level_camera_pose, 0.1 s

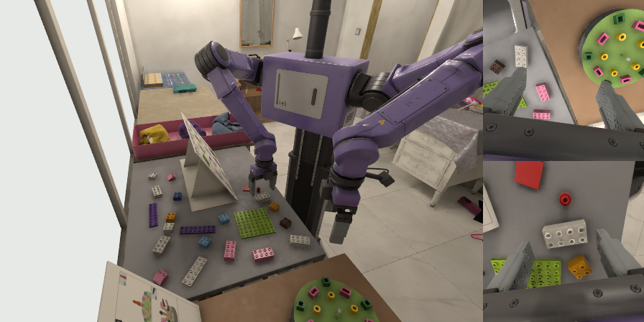R 86 611 766, 0 100 0, 91 0 42, 84. L 228 434 416, 0 100 0, -19 0 -98, 94. Base. Camera 667, 0 53 85, 100 0 0
R522653442500600500591500542084 L557608354500600500481500402094 B500500500

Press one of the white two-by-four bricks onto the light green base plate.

R522656442500600500591500542084
